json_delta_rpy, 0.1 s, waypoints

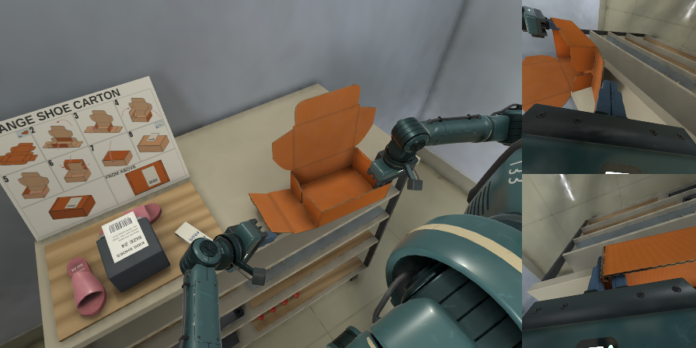R 379 -93 20, 12 0 -99, 9 100 1, 9. L 391 254 54, 18 -80 -57, 5 59 -81, 0. Base. Camera 49 449 696, 60 -32 -73, -51 -86 -4

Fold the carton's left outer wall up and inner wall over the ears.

{"right": {"position": {"x": -0.1, "y": -0.8, "z": -0.9}, "rotation": {"roll": 0.5, "pitch": 0.2, "yaw": 0.8}, "grip": 0.00}, "left": {"position": {"x": 5.3, "y": -30.4, "z": 38.1}, "rotation": {"roll": 0.3, "pitch": 1.8, "yaw": -2.5}, "grip": 0.21}, "base": {"forward": -0.4, "left": 0.0, "turn_left": 0.0}}
